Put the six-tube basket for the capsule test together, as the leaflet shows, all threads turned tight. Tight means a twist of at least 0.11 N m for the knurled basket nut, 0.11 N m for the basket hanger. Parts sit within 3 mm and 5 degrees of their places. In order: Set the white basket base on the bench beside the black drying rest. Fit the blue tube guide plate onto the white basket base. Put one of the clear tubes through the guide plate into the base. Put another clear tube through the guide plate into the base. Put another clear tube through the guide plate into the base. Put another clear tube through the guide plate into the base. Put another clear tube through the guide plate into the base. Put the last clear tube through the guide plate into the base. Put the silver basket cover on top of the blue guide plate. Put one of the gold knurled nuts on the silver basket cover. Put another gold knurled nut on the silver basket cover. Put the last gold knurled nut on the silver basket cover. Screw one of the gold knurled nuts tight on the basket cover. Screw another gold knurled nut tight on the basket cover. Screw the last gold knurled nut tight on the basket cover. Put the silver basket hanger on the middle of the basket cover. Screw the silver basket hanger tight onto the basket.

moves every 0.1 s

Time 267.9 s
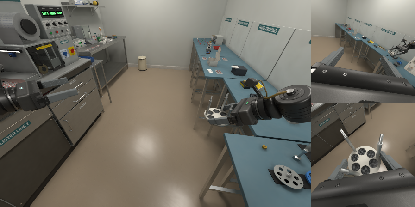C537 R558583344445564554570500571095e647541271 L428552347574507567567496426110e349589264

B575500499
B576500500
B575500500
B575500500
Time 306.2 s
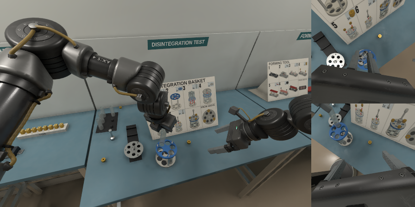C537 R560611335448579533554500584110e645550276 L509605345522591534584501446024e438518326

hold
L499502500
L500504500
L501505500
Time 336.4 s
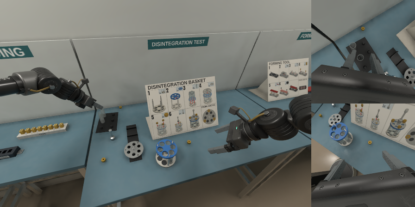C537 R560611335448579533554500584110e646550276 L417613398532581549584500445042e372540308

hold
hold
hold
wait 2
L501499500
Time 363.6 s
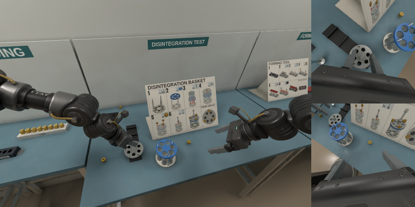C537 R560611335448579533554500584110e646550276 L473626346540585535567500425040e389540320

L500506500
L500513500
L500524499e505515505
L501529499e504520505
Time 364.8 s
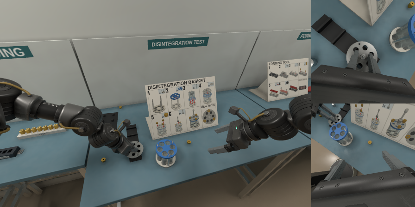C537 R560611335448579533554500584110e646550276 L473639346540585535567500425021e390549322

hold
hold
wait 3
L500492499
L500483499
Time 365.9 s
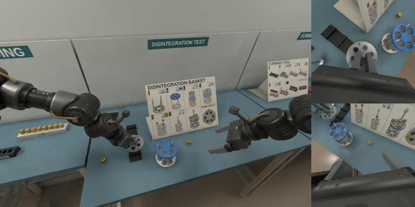C537 R560611335448579533554500584110e646550276 L475624345541585534565500424015e391537321

L541467491500512500500e531471507
L550480489500515500500e537484512
L555491487500517500500e542495515
L556496486500517499500e544499514
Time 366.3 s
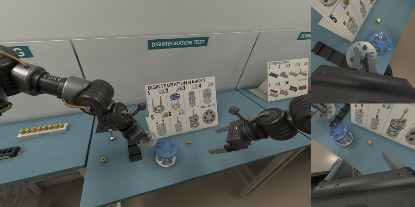C537 R560611335448579533554500584110e646550276 L493614341546585526550500413015e405529325

L554501486500516499500e544503513
L549504487500515499500e539506511
L534509491500510499500e529508508
L517513495500505500500e515512506
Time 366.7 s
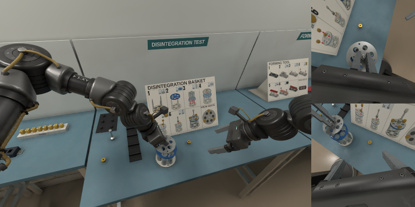C537 R560611335448579533554500584110e645550276 L512616336550585517532499405015e420531329

L504510499e504509503
Le501504501
hold
hold
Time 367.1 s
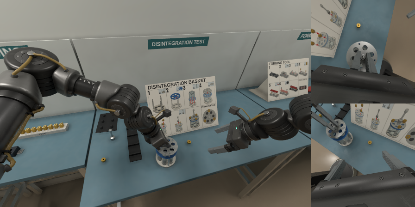C537 R560611335448579533554500584110e646549275 L513618336550585516531500405015e422533330

hold
L500500500
L499502500
L499503500
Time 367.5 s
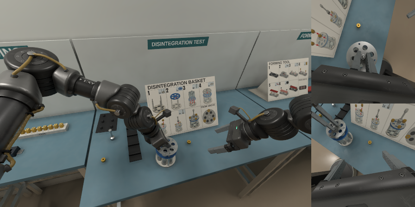C537 R560611335448579533554500584110e646549276 L513618336550585516531500405015e422533330

L500503500
L500503500
L500505499
L500506499
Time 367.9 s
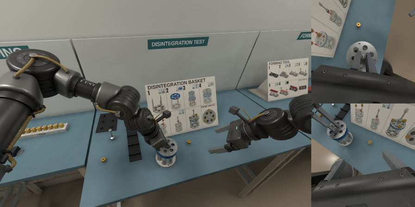C537 R560611335448579533554500584110e646549276 L513620336550585516531500405015e422534330

L500507500
L500506500
hold
hold
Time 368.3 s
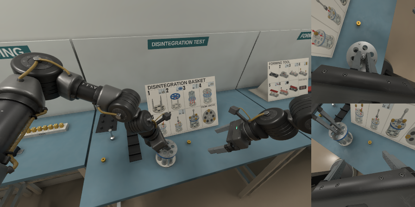C537 R560611335448579533554500584110e646549275 L513622336550585516531500405015e422537331

hold
hold
L500500500500500500517
hold
hold
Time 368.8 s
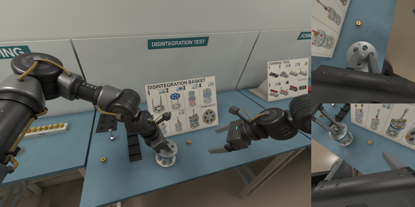C537 R560611335448579533554500584110e646550276 L513622336550585516531500405032e422537331

hold
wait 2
L500493501
L503487502500500500508
L515487510
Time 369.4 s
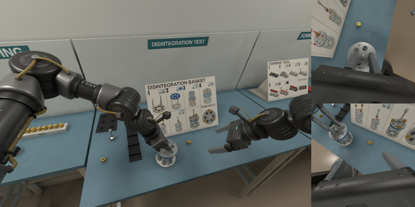C537 R560611335448579533554500584110e646549275 L514620336550585516531500405032e422535330

L529495518
L540503525
L543509529500499500500e541510504
L545511530e545511502
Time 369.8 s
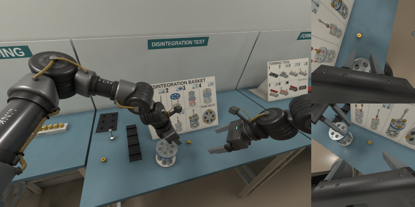C537 R560611335448579533554500584110e645550276 L527620345550585516531499405040e435537332

L544511529
L541515526501499499500
L536518523
L523521516501499500500
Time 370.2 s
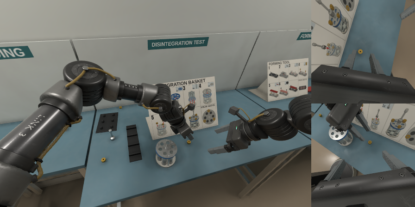C537 R560611335448579533554500584110e645550276 L543626355550585517532500405040e451543331

L511518508
L502511502
hold
hold
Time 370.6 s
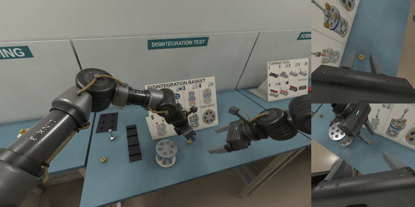C537 R560611335448579533554500584110e646550276 L546631357550585518533500406040e456547331

hold
hold
L500506500
L499513500
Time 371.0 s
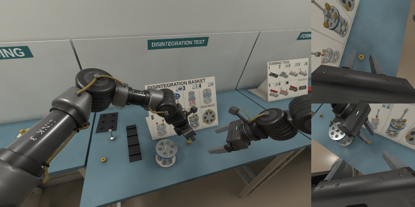C537 R560611335448579533554500584110e645550276 L546632357550585518533500406040e455548331

L499524500
L499529501
L500527500
L500518500
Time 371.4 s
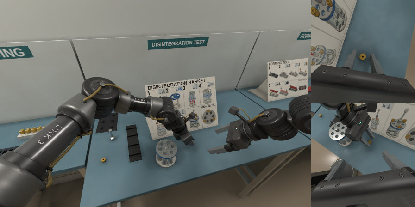C537 R560611335448579533554500584110e646550276 L545642357550585518533500406040e456555331

L500507500
hold
hold
L500500500500500500460
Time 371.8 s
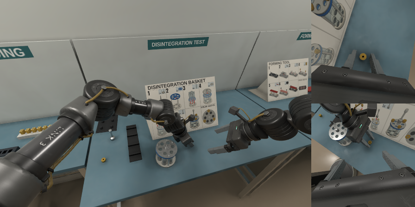C537 R560611335448579533554500584110e646550276 L546644357550585518533500406040e457557331

L500500500
hold
hold
hold
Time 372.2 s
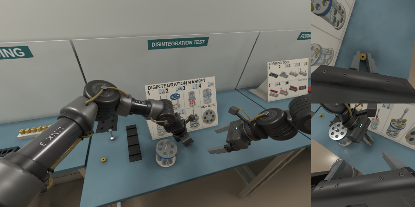C537 R560611335448579533554500584110e646550276 L546644357550585518533500406018e457557331

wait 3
L500492500
L499483499
L496468496500499500500
L491459491
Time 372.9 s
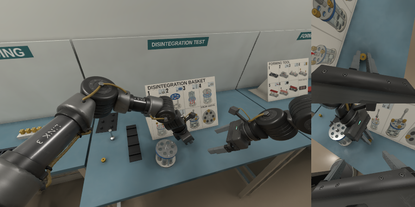C537 R560611335448579533554500584110e646550275 L545640357550585518533500406018e455552331

L482456482500498500500
L474462474500497500500e472464500
L468471467499496500500
L464479463499496500500
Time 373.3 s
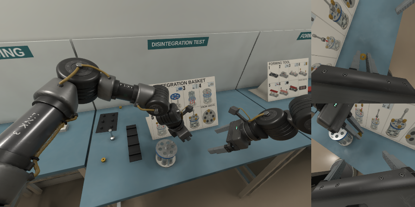C537 R560611335448579533554500584110e646550276 L536623348549585520537500407018e445539331

L462484461499496500500
L462486461500496500500
L462488462500495501500
L465492464500495501500
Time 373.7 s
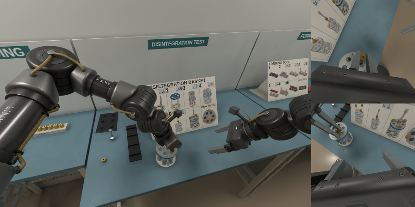C537 R560611335448579533554500584110e646550276 L522617333548584523542500409018e434532330

L476501474
L488510486
L496511497e499506502
L499506500e500503501
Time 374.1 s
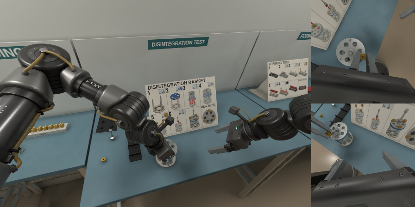C537 R560611335448579533554500584110e646550276 L515618326547585524545501411018e431531330

Le501499500
hold
hold
L500501500
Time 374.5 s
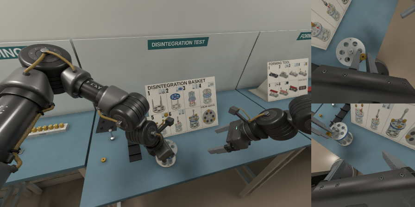C537 R560611335448579533554500584110e646550276 L515619327547585524545501411018e431531330

L500503500
L500504500
L500504499
L500504499
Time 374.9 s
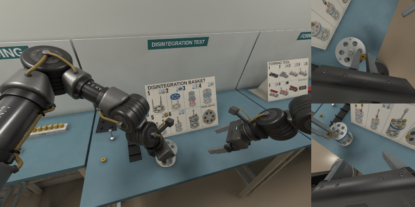C537 R560611335448579533554500584110e646550276 L515620326547585524545500411018e431533330

L500505500
L500504500
hold
hold
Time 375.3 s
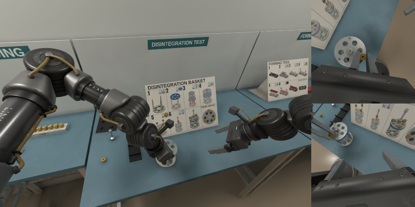C537 R560611335448579533554500584110e646550276 L515622326547585524545500411018e432534331

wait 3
L499500500
hold
hold
L499500500500500500512
hold
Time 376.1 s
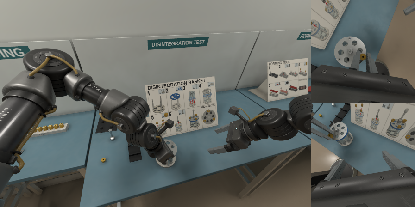C537 R560611335448579533554500584110e646550276 L515622326547585524545500411018e431534331

hold
hold
hold
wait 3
L500491500
